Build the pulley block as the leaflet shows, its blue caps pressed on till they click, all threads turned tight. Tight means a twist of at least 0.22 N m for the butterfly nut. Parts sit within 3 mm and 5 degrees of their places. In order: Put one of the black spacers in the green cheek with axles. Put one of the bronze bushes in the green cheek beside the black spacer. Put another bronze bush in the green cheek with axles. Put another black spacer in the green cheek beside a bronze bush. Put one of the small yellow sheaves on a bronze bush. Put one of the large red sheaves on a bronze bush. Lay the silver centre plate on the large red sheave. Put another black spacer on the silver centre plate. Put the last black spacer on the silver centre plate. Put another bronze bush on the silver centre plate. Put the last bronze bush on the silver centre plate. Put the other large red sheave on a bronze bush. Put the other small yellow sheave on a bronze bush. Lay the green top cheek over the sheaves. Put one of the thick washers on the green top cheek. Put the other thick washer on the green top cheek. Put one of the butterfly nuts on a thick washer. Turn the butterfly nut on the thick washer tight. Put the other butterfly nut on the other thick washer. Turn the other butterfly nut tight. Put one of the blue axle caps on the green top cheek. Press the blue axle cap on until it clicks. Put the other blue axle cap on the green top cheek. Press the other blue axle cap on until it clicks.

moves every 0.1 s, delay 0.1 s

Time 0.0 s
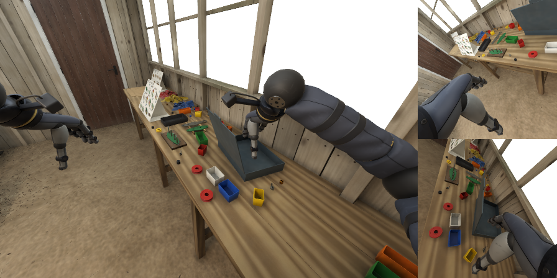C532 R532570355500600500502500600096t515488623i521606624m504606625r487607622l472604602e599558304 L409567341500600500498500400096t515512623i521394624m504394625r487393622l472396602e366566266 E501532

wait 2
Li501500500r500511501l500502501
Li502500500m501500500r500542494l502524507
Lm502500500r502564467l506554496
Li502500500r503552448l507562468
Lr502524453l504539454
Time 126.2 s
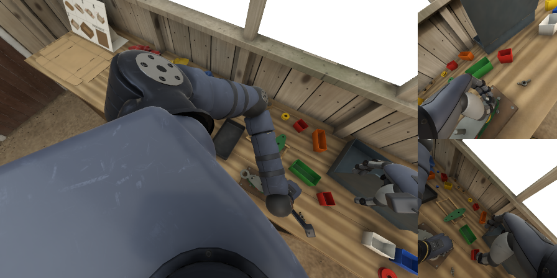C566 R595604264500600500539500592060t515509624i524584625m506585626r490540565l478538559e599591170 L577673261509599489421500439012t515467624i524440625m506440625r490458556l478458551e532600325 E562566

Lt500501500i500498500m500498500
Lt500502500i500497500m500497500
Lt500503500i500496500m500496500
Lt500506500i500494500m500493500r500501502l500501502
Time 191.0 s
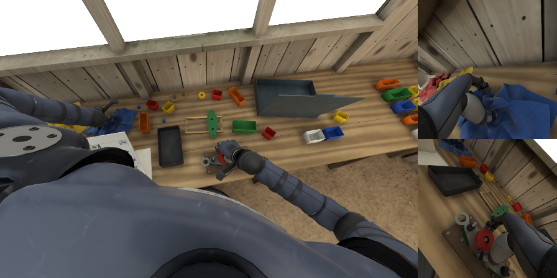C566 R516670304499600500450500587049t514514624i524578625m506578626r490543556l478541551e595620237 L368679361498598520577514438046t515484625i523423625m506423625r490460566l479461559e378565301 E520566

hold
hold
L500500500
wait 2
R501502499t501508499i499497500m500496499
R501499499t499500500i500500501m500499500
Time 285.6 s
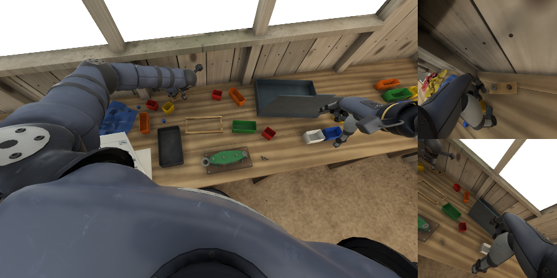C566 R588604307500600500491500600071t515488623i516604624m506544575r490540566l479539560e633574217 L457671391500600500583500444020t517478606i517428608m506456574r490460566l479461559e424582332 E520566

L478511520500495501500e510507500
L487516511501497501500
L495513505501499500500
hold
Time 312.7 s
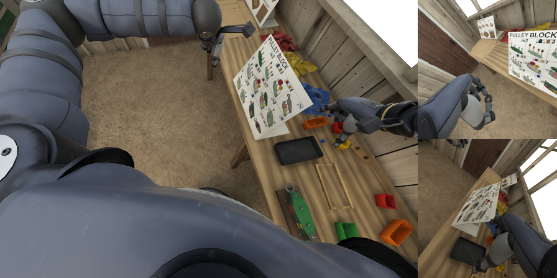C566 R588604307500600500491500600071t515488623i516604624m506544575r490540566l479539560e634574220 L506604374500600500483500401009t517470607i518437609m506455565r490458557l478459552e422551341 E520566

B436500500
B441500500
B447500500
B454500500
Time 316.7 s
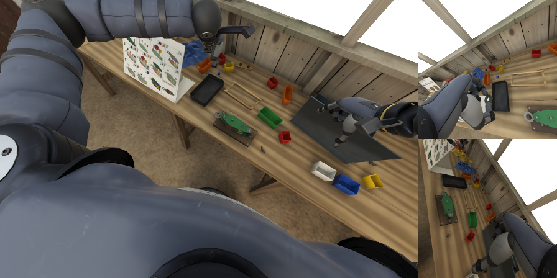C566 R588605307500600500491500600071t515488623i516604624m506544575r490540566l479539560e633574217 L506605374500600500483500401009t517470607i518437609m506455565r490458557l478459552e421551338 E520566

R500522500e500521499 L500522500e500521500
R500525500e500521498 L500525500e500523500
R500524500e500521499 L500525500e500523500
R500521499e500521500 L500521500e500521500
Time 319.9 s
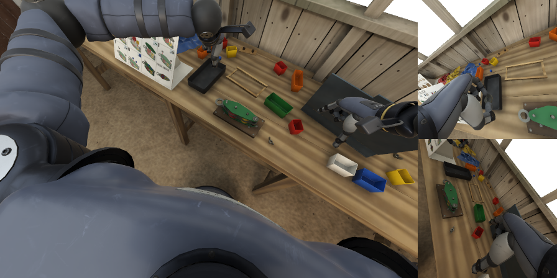C566 R588604307500600500491500600071t515488623i516604624m506544575r490540566l479539560e633574217 L506604374500600500483500401009t517470607i518437609m506455565r490458557l478459552e421551338 E520566

R520483505500504500500t500515501i500489501 L508510490500509500500
R531474508500505500500t500516498i500488501 L513517485500513500500
R539468510500506500500t500512496i500488496 L516520481500516500500
R543466511500508500500t499509491i499489489 L518523479500518500500
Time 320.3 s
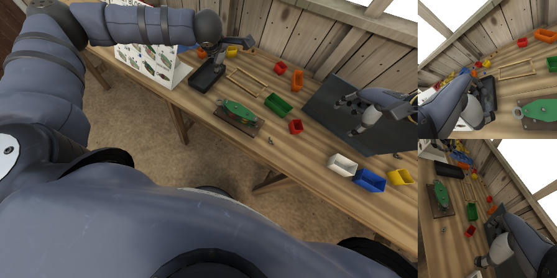C566 R598596310500600500497500600050t515503623i516592626m506544575r490540566l479539560e634570216 L510609370500600500469500405009t517470607i518437609m506455565r490458557l478459552e421554338 E520566

R544466511500509500500t500511485i500488483 L518524480500519500500
R545468511500509500500t501511486i501489486 L516528482500516500500
R547472510500510500500t501511491i501490492 L512531486500513500500e505513500
R550481510500512499500t500503499i500501501 L507535491500508500500e505513500
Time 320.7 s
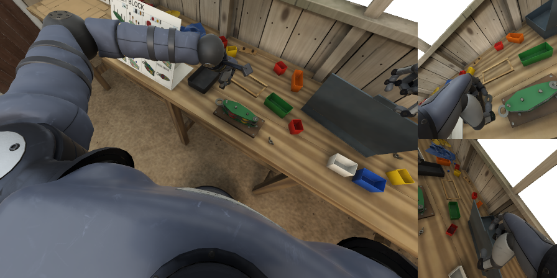C566 R617582314500600500510500600029t516516608i516577608m506544575r490540566l479539560e635567219 L517621361500600500446500416009t517470607i518437609m506455565r490458557l478459552e423559338 E520566

R552490510500515499500t500505499i500497499m500500498r500500498l500500498 L504534495500504499500
R552504508500517500500i501496499m500500499r499500500l500499500 L501529498
R550517505500518500500t501503499i501498499r500500501 L500523499500501500500
R547529500500517499500t501502500i501497500m500500501r500500501l500500501 L500513500
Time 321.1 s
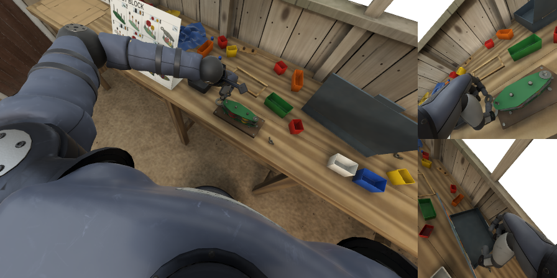C566 R640579318499600500532501595021t516522607i517572607m506544573r490540565l478539559e635566223 L519634359500600500441500419009t517470607i518437609m506455565r490458557l478459552e425565337 E520566

R544534495500516499500i500498500 L500504500
R542537491500515499500t500501500
R540538489501513499500t500500499i500498499
R539539487501512499500t500503499i500496499m500500498r500500498l501500498
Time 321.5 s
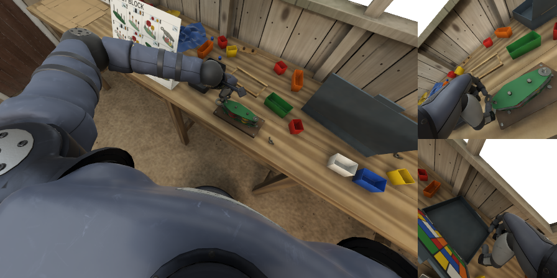C566 R658594316499600499553501585018t517523607i517570608m506544574r490540566l478539560e634568220 L519636360500600500441500419009t517470607i518437609m506455565r490458557l478459552e425567337 E520566

R537540486500511499500t500500499i500499500m501500500r500500499l501500500
R537540485500511499500t500500501i500501500m500500501r500500501
R536540485500510499500t500499501i500502501m500500501r500500501l500500501
R536540485500510499500
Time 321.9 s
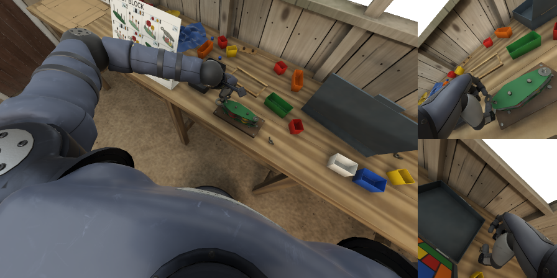C566 R675611310500600500566500575017t517524606i517569607m506544574r490540566l479539559e634570215 L519636360500600500441500419009t517470607i518437609m506455565r490458557l478459552e426567337 E520566

R535540485500510500500e498508504
R532540486500509500500
R527539489500508499500
R520539491500506499500
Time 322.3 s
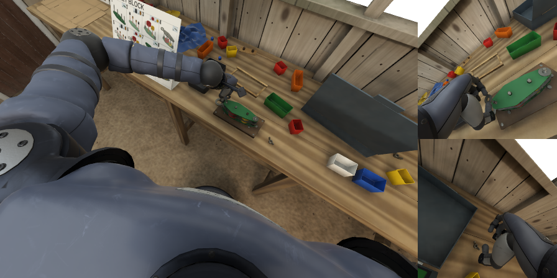C566 R689629303499600500576501565018t517524607i517570608m506544574r490540566l479539560e632574217 L519636360500600500441500419009t517470607i518437609m506455565r490458557l478459552e425567337 E520566

R515538494500504499500
R510536496500503499500
R505534497500502500500
R502530498
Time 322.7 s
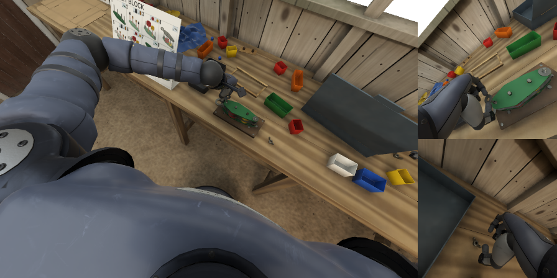C566 R695645301500600500579500561018t517524607i517570608m506544574r490540566l479539560e630581222 L519636360500600500441500419009t517470607i518437609m506455565r490458557l478459552e425567337 E520566

R501524499
R500513500
R500504500
hold
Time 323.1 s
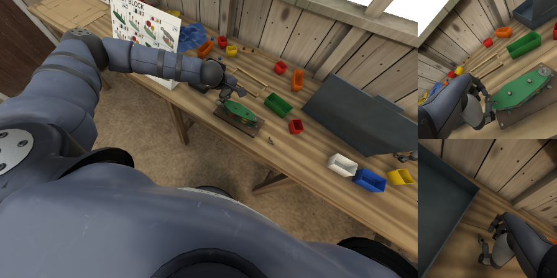C566 R696653301500600500580500560018t517524607i517570608m506544574r490540566l479539560e628586225 L519636360500600500441500419009t517470607i518437609m506455565r490458557l478459552e425567337 E520566

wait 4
R500499500
hold
hold
hold
R499507500 L499506500503500498500
R499516501 L499512499506500497500
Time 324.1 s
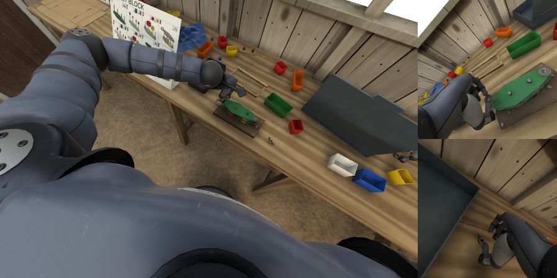C566 R696653301500600500580500560018t517524607i517570608m506544574r490540566l479539560e628586225 L519636360500600500441500419009t517470607i518437609m506455565r490458557l478459552e426567337 E520566

R499520501 L499514499506500498500
R500517501 L499514500
R500510500 L499514500
L500513500
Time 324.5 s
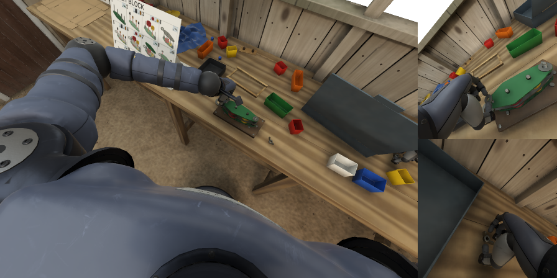C566 R696660301500600500580501560018t517524607i517570608m506544574r490540566l479539560e626589228 L519642360502600507441507420009t517470607i518437609m506455565r490458557l478459552e425572336 E520566

L500508500
hold
hold
Ri499500500
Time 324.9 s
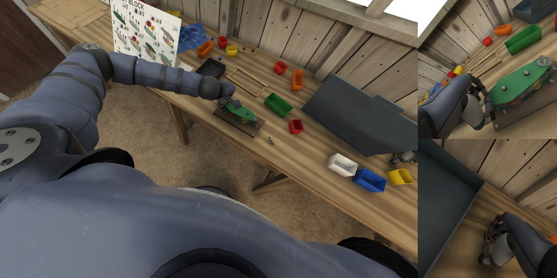C566 R696661301500600500580500560018t517524607i517570607m506544574r490540566l479539560e626589229 L519645360503600507441507420009t517470607i518437608m506455565r490458557l478459552e425574335 E520566

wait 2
R500501499t501505500i501496501 Lt499499499i501503498
Lt499500500i500501500
Ri500495501 Lt500502500i500498500
Ri500495500 Lt500503500i499497500
Ri500495500 Lt500505500i499495500
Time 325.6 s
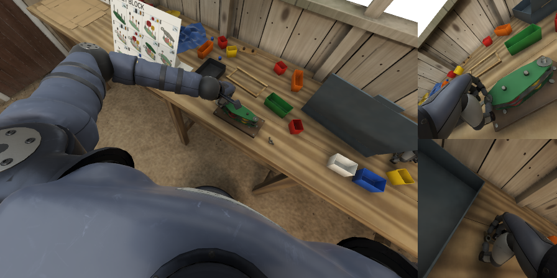C566 R696661301500600500580500560011t518529607i518565608m506544574r490540566l479539560e626589228 L519645360502600507441507419010t517471607i518436608m506455565r490458557l478459552e425574335 E520566

Rt500502499i501495500 Li500495500m500501504r500501504l500500502
Rt500503500i501495501 Lt500502500i500497499m500500506l500500503
Rt500504500i501495501 Lm500500506r500501503l500501504
Ri500495500 Lm500500505r500502504l501502505
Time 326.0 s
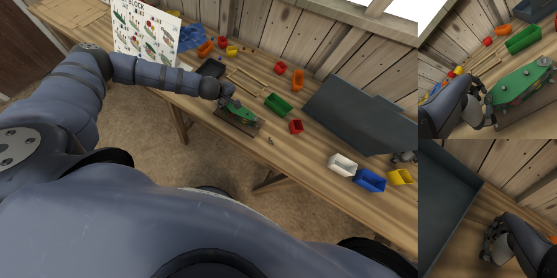C566 R696661301500600500580500560006t518531607i519560608m506543574r490540566l479539560e626589228 L519645360502600507441507419017t517475607i517431608m506456569r490459560l478459554e425574335 E520566

Rt500500499i500499499 Lm500501504
Rt500502498i500497498m500500497r500500497l500500498 Lr500501503l501501503
Rl501500497 Lr500500502
R500500500t500505498m500500497r500500497 L500494500
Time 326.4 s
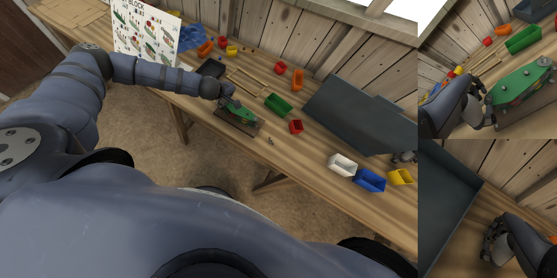C566 R696661301500600500580500560005t518532606i518559607m506544573r490540565l479539559e626589228 L519645360502600507441507420016t517475607i517431607m506457574r490460564l479461559e425574335 E520566

R500498500t500503499i500496499m500500497r500500497l501501497 L500483500r500499502e498488503
R500495500m500500497r500500497 L500473501e496482504
R500493500i501496498m500500497r500500497l500500498 L500468500e495483503
R500490500m500500497r500500497l500500498 L499464501500500500500e494480503
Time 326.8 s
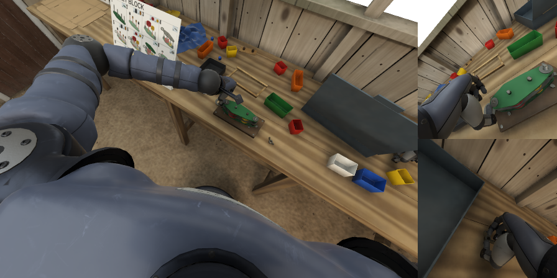C566 R696660301500600500580500560004t518533606i518559608m506544569r490540561l479540555e626589228 L518637360503600507441507420016t517475607i517431607m506457574r490460566l479461559e424570336 E520566

R500487500 L497460502
R498479502500499500500m500500497r500501498l500501498 L493458507499502500500
R494469505500496500500 L487457515498505501500
R488461509500491500500 L481456522497507501500
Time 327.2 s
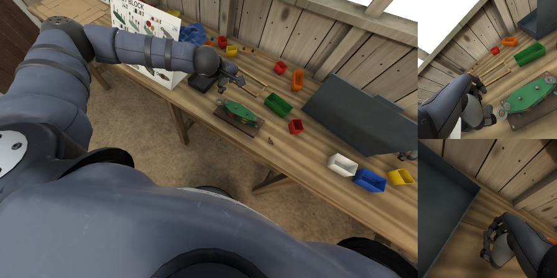C566 R695653301500600500579500561004t518533606i518559608m506544565r490540558l479540553e628586225 L516620362503600506439507421016t517475607i517431607m506457574r490460566l479461559e421561337 E520566

R483457513500486500500m500501499r499502499l500501499 L477457526496507502500
R479455516501483500500e505491495 L478462524496507502500e484475494
R478455518500481500500e507482496 L483470519497506501500e489481495
R477457519500481501500 L489481513498504501500
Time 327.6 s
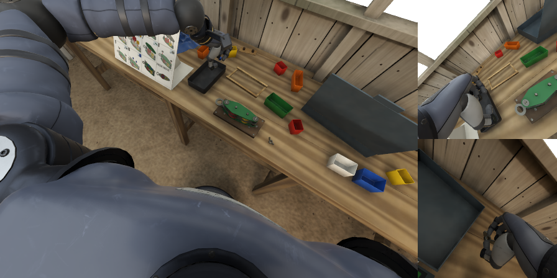C566 R688634307500600500564500577004t518533606i518559608m506545564r490542557l478541552e631581221 L508603372501600501431501427016t517475607i517431607m506457574r490460566l479461559e413550334 E520566

R477456519500481501500 L496492506
R475457519500480501500
R475458519500480500500
R473460519501480500500
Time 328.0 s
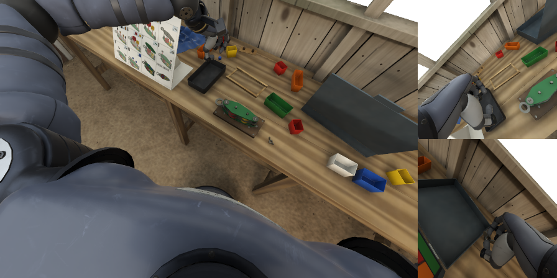C566 R677616315500600499539500592004t518533606i518559608m506545564r490542557l478541552e633574222 L506599374500600500430500429016t517475607i517431607m506457574r490460566l479461559e411547333 E520566

R470463518500481501500
R467465518500481501500
R464468518500480500500
R463472517500480500500
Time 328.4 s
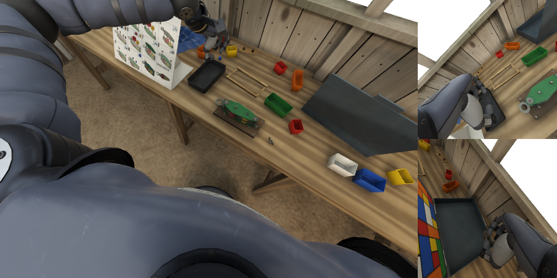C566 R664600323500600500511500599004t518533606i518559608m506545564r490542557l478541552e633572228 L506599374500600500430500429016t517475607i517431607m506457574r490460566l479461559e411547334 E520566

R459475516500481501500
R456478516500481501500
R453482515500481500500
R450486515500481500500
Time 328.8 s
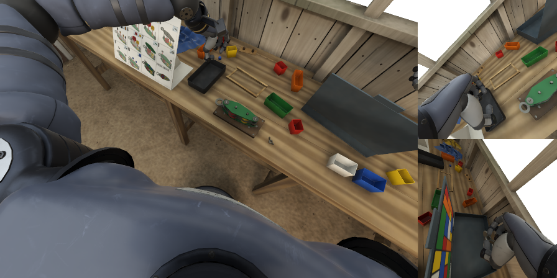C566 R646589330500600500482500598004t518533606i518559608m506545564r490542557l478541552e632571236 L506599374500600500430500429016t517475607i517431607m506457574r490460566l479461559e411547334 E520566

R448489514500481501500e495500519
R446492513500481501500e495499520
R446495512500481500500e493503521
R446499511500481500500
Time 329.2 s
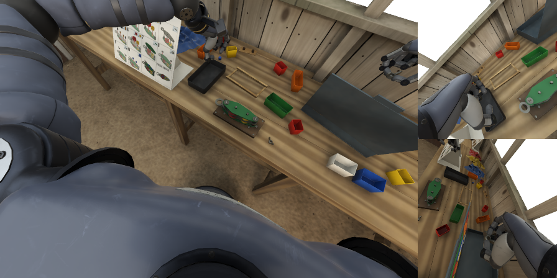C566 R623585336500600500455500589004t518533606i518559608m506545564r490542557l478541552e630571244 L506599374500600500430500429016t517475607i517431607m506457574r490460566l479461559e411547334 E520566

R448502509500481501500
R451505508500481501500
R454508507500481500500
R456510505500480500500
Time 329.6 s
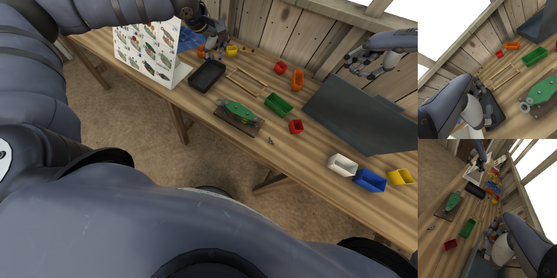C566 R601586340500600500431500573004t518533606i518559608m506545564r490542557l478541552e626574254 L506599374500600500430500429016t517475607i517431607m506457574r490460566l479461559e411547334 E520566

R459512504500480501500
R462514503500481501500
R465516502500481500500
R468518500500481500500
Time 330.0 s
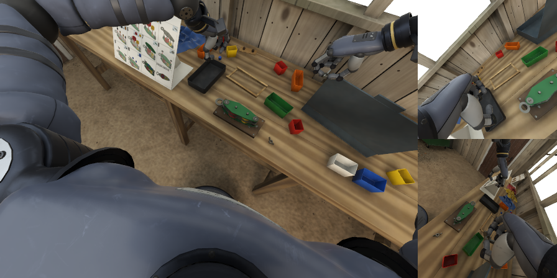C566 R584592342500600500413500550004t518533606i518559608m506545564r490542557l478541552e620578262 L506599374500600500430500429016t517475607i517431607m506457574r490460566l479461559e411547333 E520566

R469521499500481501500
R471522498500481501500
R474524497500480500500
R475524497500480500500
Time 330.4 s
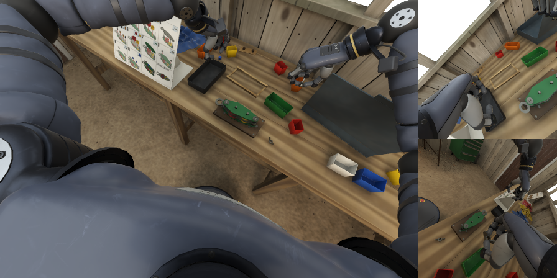C566 R571601341500600500403500523004t518533606i518559608m506545564r490542557l478541552e614582268 L506599374500600500430500429016t517475607i517431607m506457574r490460566l479461559e411547334 E520566

R476525497500481500500
R476526496500481500500
R477526496500481500500
R477526496500481500500
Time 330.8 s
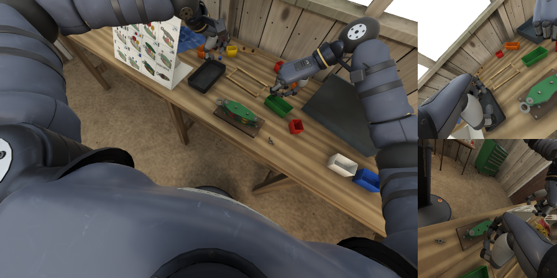C566 R560612340500600500400500493004t518533606i518559608m506545564r490542557l478541552e607586273 L506599374500600500430500429016t517475607i517431607m506457574r490460566l479461559e411547334 E520566

R476527496500481500500
R478530496500482500500
R482534497500485500500
R488534498500490500500
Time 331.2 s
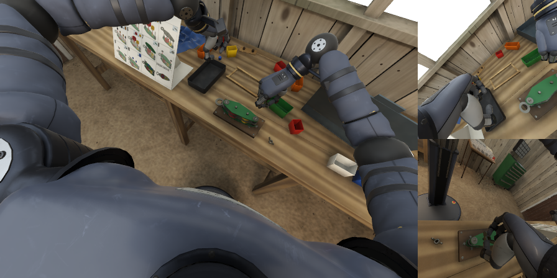C566 R551625338500600500406500467004t518533606i518559608m506545564r490542557l478541552e600590278 L506599374500600500430500429016t517475607i517431607m506457574r490460566l479461559e411547333 E520566

R493529498500494500500e493505501
R498520499e497503499
R500509500
hold
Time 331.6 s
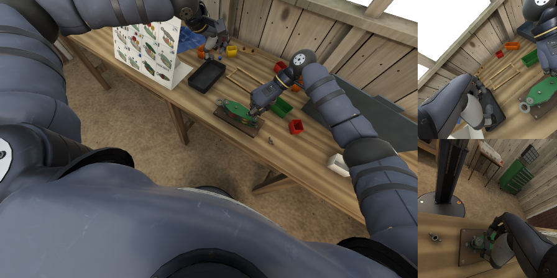C566 R548636338500600500409500459004t518533606i518559608m506545564r490542557l478541552e595593279 L506599374500600500430500429016t517475607i517431607m506457574r490460566l479461559e411547333 E520566

hold
hold
hold
R500506499
R500512499
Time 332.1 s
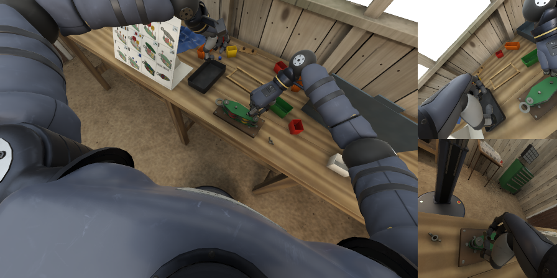C566 R548636338500600500409500459004t518533606i518559608m506545564r490542557l478541552e595593279 L506599374500600500430500429016t517475607i517431607m506457574r490460566l479461559e411547334 E520566

R500514499
R500511500
R499509500
R499508500
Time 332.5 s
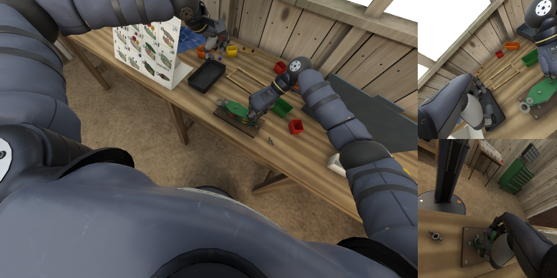C566 R548642338500600500409500460004t518533606i518559608m506545564r490542557l478541552e594595278 L506599374500600500430500429016t517475607i517431607m506457574r490460566l479461559e411547333 E520566

R500505500
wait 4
Rt500501499i500498499
R500498500t499500500i500499500
R500493500500501500500t500498500i500501500
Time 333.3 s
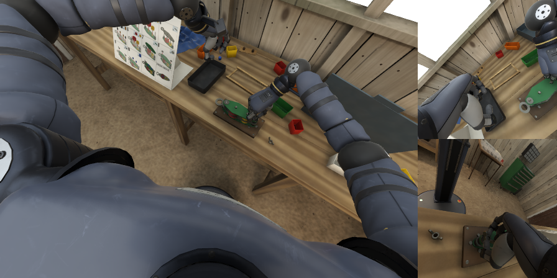C566 R548643338500600500409500459004t518533606i518559608m506545564r490542557l478541552e594595278 L506599374500600500430500429016t517475607i517431607m506457574r490460566l479461559e411547334 E520566

R500487500500503500500t500497500i500503500
R500486500500508500500t500495501i500504500
R500489499500512500500t500491501i499511500m500499504r500500502l500499502
R501492499500512500500t499490500i498513499m500500506r500500504l500500503
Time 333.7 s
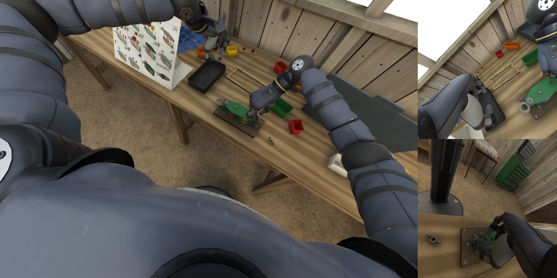C566 R548639338500600500406500467010t517528607i518563608m506545564r490542557l478541552e596595277 L506599374500600500430500429016t517475607i517431607m506457574r490460566l479461559e411547333 E520566

R500494500500509500500i498510499m500500506r500500504l501498505
R500497500500505500500t499496499m500500506r500498506l500500503
hold
Rm500499503l500500502
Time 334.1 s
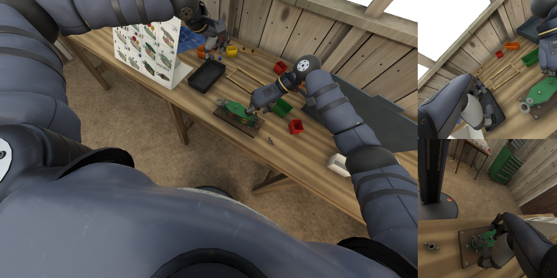C566 R548636338500600500402500478025t516520607i516574607m506544572r490541563l478540556e598596274 L506599374500600500430500429016t517475607i517431607m506457574r490460566l479461559e411547334 E520566

Rr500500502
Rm500500501
Rl501500501
hold
Rl501499501
hold
Rt501498504i500503506m500500504
Rt502491513i501513515m499504522
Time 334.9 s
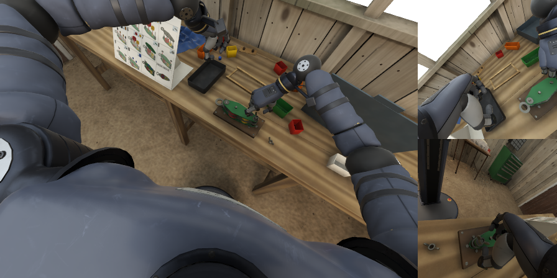C566 R548637338500600500403500478025t516519606i516575607m506544574r490540566l479539559e598596274 L506599374500600500430500429016t517475607i517431607m506457574r490460566l479461559e411547334 E520566

Rt501480517i503524517m498527544
Rt499473512i505525510m499552545
Rt500479505i505513503m500556528
Rt498489500i505507499m502537507
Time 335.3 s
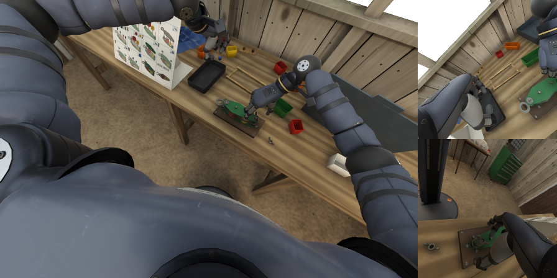C566 R548637338500600500403500478080t517496624i520602625m504579623r490540566l479539559e598596274 L506599374500600500430500429016t517475607i517431607m506457574r490460566l479461559e411547334 E520566

Rt498495499m502518500
hold
hold
R495501496t500510501i500493501m500492500
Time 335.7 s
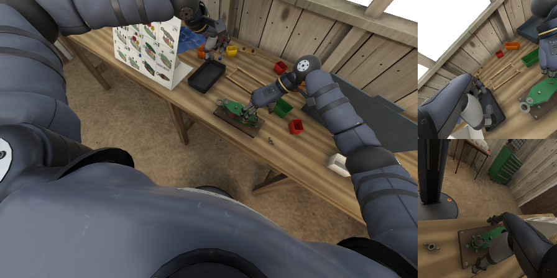C566 R548636338500600500403500478096t515488623i524606624m507606626r490540566l479539559e598596274 L506599374500600500430500429016t517475607i517431607m506457574r490460566l479461559e411547334 E520566

R489503493t500511501i500488501m500488499
R488504494t500513501i500487501
R490503497t500505500i500496500m500495500
R493503499t500504500i500496500m500495500
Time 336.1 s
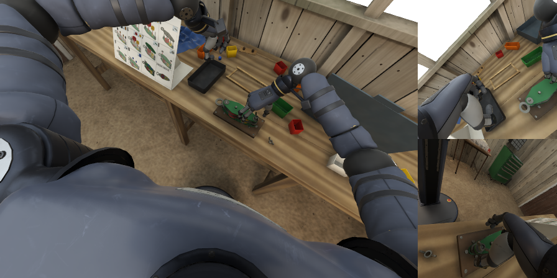C566 R544638336500600500403500478079t515500624i523593626m507595625r490540566l479539559e597597274 L506599374500600500430500429016t517475607i517431607m506457574r490460566l479461559e411547334 E520566

R495504500t500513500i500494500m500492500r500500499l500500499
R496503496t500502500i500498500m500497500r501500500l500500501
R496501491t500512500i500495500m500494500r500500499l500500499
R494500489t500496500i500502500m500502500r500500501l500500501
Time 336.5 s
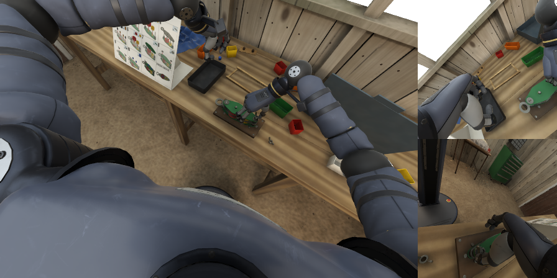C566 R542639335500600500403500478069t515505624i523589626m506589625r490540566l479539559e596598273 L506599374500600500430500429016t517475607i517431607m506457574r490460566l479461559e411547333 E520566

R491499491i500501500
R489499495t499495500
R489500497t500498500 L499500500
R488500500t500502500r500500499
